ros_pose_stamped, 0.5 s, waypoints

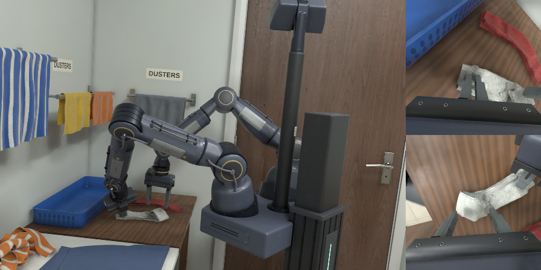R 426 166 66, 3 2 -100, 88 48 3, 66. L 508 271 22, 42 -47 -77, -35 -87 34, 6. Base. Camera -678 1130 552, 67 -73 -13, -73 -68 8
right_pose: {position: {x: 0.4257, y: 0.1661, z: 0.0665}, orientation: {x: 0.510, y: 0.860, z: 0.014, w: 0.009}}
right_gripper: {position: 0.0659}
left_pose: {position: {x: 0.5079, y: 0.2709, z: 0.0218}, orientation: {x: 0.933, y: -0.128, z: 0.256, w: 0.219}}
left_gripper: {position: 0.0062}
base: {forward: 0.0000, left: 0.0000, turn_left: 0.000}

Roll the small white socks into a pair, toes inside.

right_pose: {position: {x: 0.4235, y: 0.1667, z: 0.0337}, orientation: {x: 0.513, y: 0.858, z: 0.015, w: 0.010}}
right_gripper: {position: 0.1011}
left_pose: {position: {x: 0.5073, y: 0.2699, z: 0.0189}, orientation: {x: 0.933, y: -0.127, z: 0.253, w: 0.220}}
left_gripper: {position: 0.0082}
base: {forward: 0.0001, left: 0.0000, turn_left: 0.000}
